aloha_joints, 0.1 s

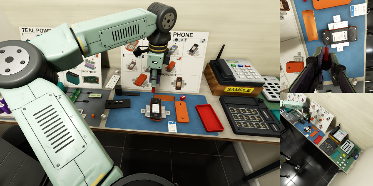R joints -55 113 78 107 65 94 -134, 676 -26 948, 1 0 -100, -98 18 -1, 13. Torso joints 588. Base. Head 4 45. Camera 237 5 1320, 70 5 -71, 6 -100 0
[-0.957, 1.977, 1.369, 1.860, 1.130, 1.632, -2.345, 0.11, 0.588, 0.000, 0.000, 0.000, 0.065, 0.789]

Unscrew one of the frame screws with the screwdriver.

[-0.948, 1.924, 1.330, 1.859, 1.167, 1.684, -2.058, 0.00, 0.588, 0.000, 0.000, 0.000, 0.062, 0.789]
